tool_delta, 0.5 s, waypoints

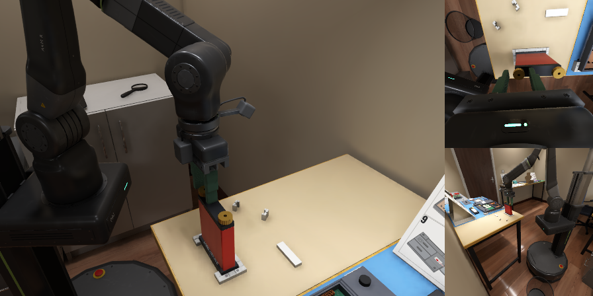R -47 367 477, 0 100 0, 49 0 -87, 42. Base. Camera 504, -2 51 86, 100 4 0

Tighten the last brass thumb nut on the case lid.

R500500463500500500507 B500500500
